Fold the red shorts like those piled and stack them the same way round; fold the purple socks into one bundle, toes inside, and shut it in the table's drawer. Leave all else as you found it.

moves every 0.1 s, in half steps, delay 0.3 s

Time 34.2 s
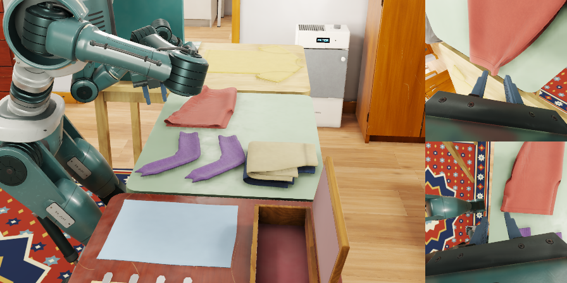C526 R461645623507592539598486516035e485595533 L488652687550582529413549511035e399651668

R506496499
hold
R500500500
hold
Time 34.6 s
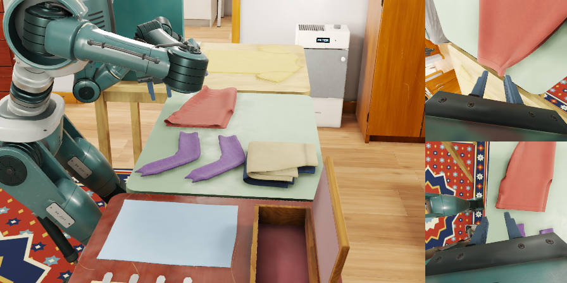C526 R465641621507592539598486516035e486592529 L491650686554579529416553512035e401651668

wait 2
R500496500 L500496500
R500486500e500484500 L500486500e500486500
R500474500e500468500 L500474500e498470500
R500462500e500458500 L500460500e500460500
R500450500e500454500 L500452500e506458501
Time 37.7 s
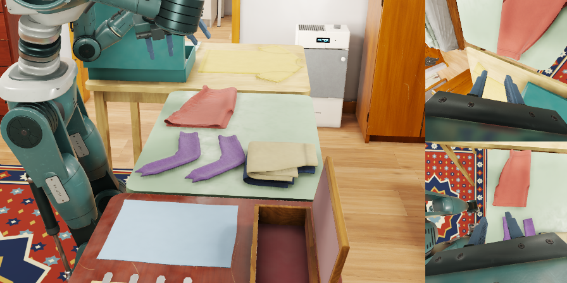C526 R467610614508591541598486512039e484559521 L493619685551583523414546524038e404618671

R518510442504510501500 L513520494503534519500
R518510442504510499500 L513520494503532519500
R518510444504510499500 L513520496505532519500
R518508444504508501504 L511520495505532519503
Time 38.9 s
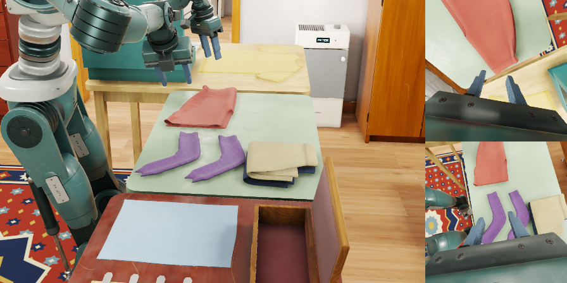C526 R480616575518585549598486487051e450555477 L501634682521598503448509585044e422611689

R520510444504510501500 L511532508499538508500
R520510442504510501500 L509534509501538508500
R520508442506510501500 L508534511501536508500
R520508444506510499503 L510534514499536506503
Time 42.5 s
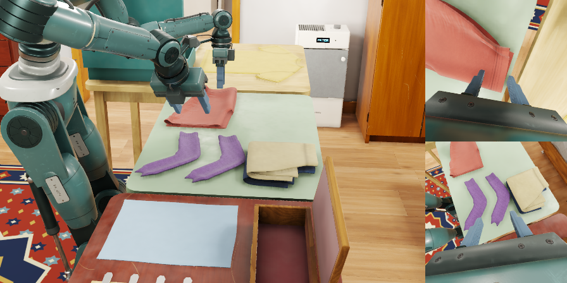C526 R490621545528581552594487469059e426547468 L507661692499599488510512599050e435611679

hold
hold
hold
L500504500
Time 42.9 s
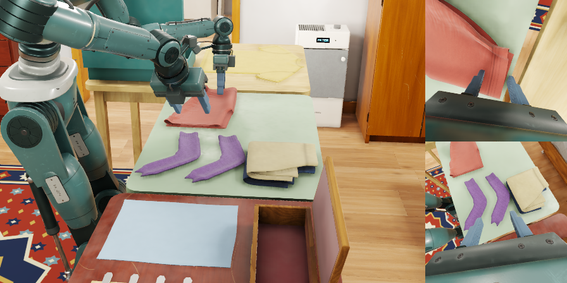C526 R490621545528581552594488469059e426547468 L507665692498599488510512599050e435611678

L500508500
hold
L500502498
hold
hold
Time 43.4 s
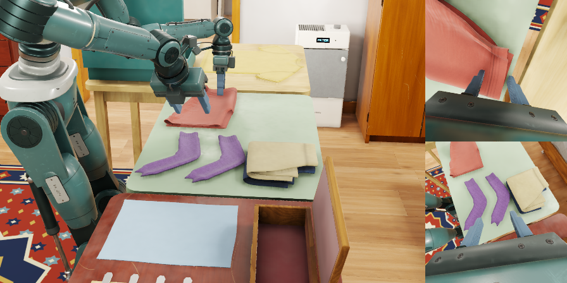C526 R490621545527581552594488469059e426547468 L507666692498599488510512599050e435611678

L500504500
L500508500
hold
hold
hold
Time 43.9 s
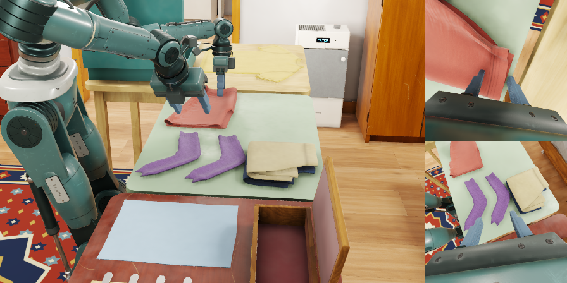C526 R490621545528581552594487469059e426547468 L507667692499599488510512599050e435611678

L499508496498500500494
L499508494496500499487
L499508492494500501500
L498506486492502503490
L498506484492502501500
L498506488490500501492
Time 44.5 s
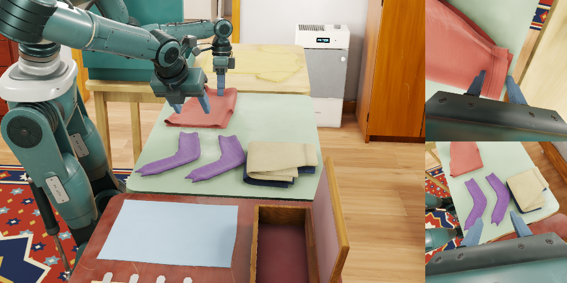C526 R490621545528581552594487469059e427547468 L507667693499599488510512599038e435611678

L498508486488500502500
L498506488488500502492
L496508485
L498508488494500501492
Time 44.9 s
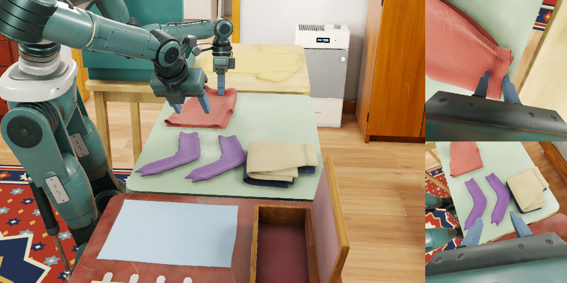C526 R490621545528581552594487469059e426547468 L507667691499599484510516598026e436611678

L498510488
L497510490496500501493
L497510490498500502493
L495512491498500502495
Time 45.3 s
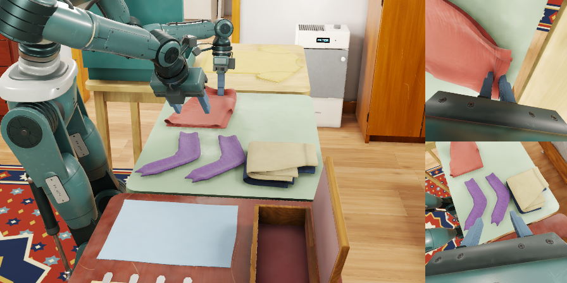C526 R490621545528581552594487469059e426547468 L507667690498598479510521597013e436611678

hold
hold
hold
L497514495
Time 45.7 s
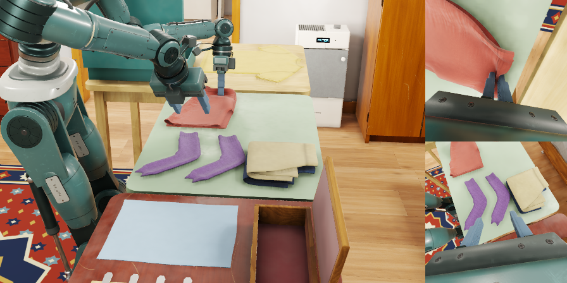C526 R490621545528581552594487469059e426547468 L507666689498597478510522597008e436611678

hold
L498516498502500500500
hold
hold
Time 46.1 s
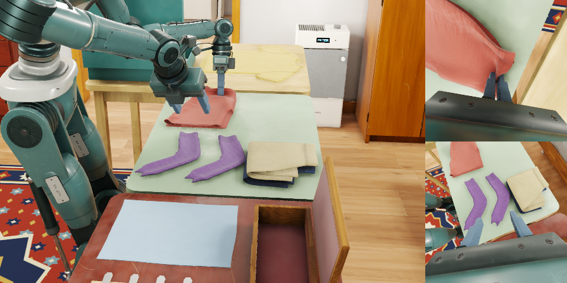C526 R490621545528581552594487469059e426547468 L507666688498597477510523597006e436611678

L498516500
L498512500
L498508500
L498498500504500501500
L498482500506500499500
L499466496508500497500
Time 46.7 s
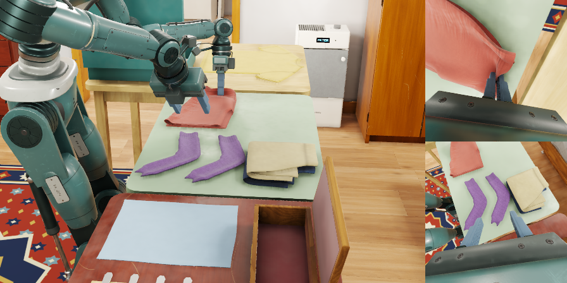C526 R490621545528581552594487469059e426547468 L507666688498597477510523597005e436611678

L499456494508500497500
L497454490510500497500
L498454486513498496500
L499458480513500496500e495508481
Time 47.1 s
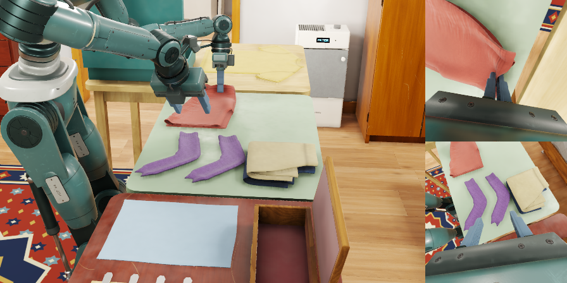C526 R490621545527581552594488469059e426547468 L506662688499598481510519598005e434612677

L497460475510500497500e497506481
L498460473510500497500
L496464471511500495500
L497466467513500496500
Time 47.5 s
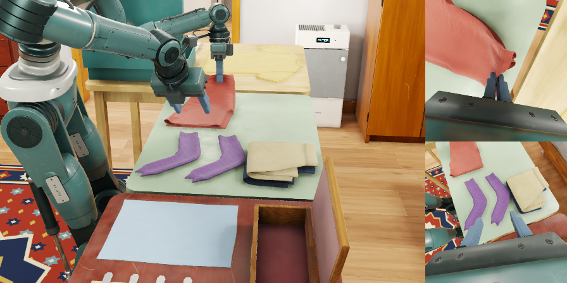C526 R490621545527581552594488469059e426548468 L506652684502599490510509599005e433613675

L495470463512500498500
L497472461510500497500
L495476461510500497500
L495480463510500497500
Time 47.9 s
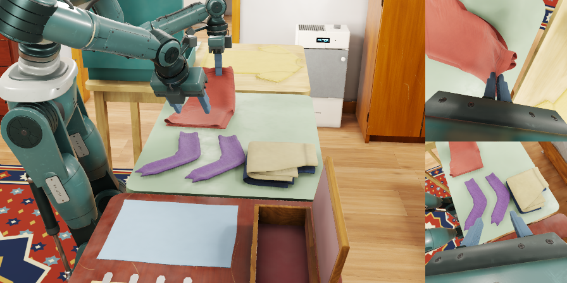C526 R490621545528581552594487469059e426547468 L505644678505600499510500599005e432614672

L495484463510500497500
L498488471508500499500e503500494
L499494482e503496519
L499498492502500500500e502494527
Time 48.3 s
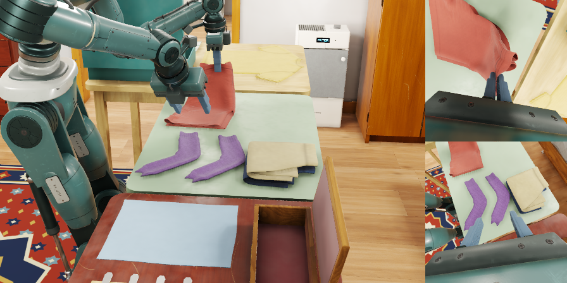C526 R490621545527581552594488469059e426547468 L504639669507599507510492599005e432615668

Le500498516
L500500498
hold
hold
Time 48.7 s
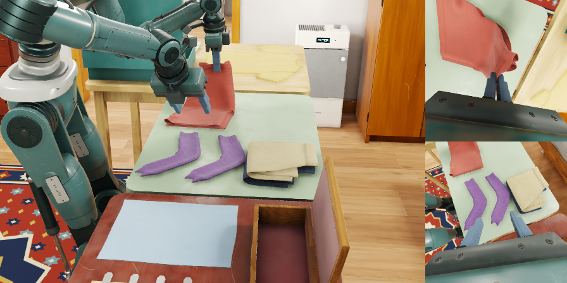C526 R490621545527581552594488469059e426547468 L504637665508599512510488599005e432614670

hold
L501498496500500498500
L499496490503500496500
L497494479505502495500
L496494471507502493500
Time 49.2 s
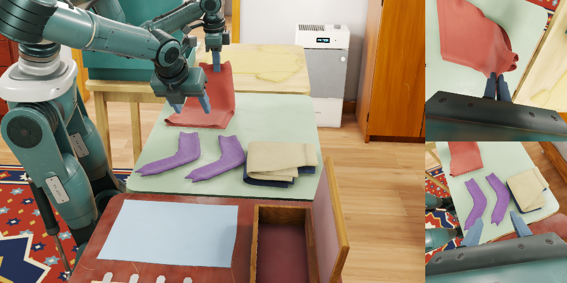C526 R490621545527581552594488469059e426548468 L504637665508599512510488599005e432614670

L497496465507500493500
L495498461509500491500
L494500457509502491500
L494500457509502491500
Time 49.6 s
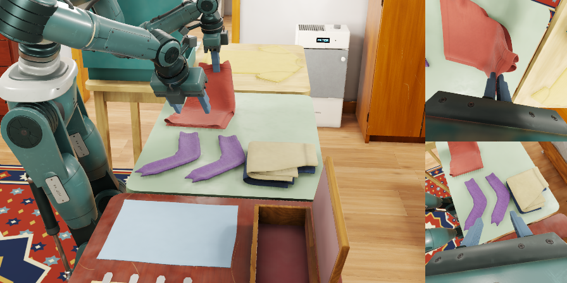C526 R490621545527581552594487469059e426548468 L503636661512598515510484598005e431615668

L496502457509502491500
L496506457511502493500
L496510459510502497500
L495514461510500497500
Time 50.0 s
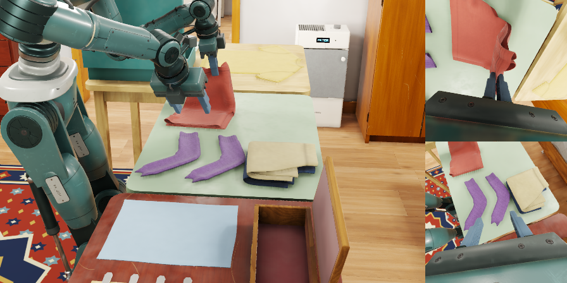C526 R490621545528581552594487469059e426548468 L502636652518596521510477597005e430616665

L496516459510500497500
L495518461512500500500
L497520463512500502500
L497524467512500502500
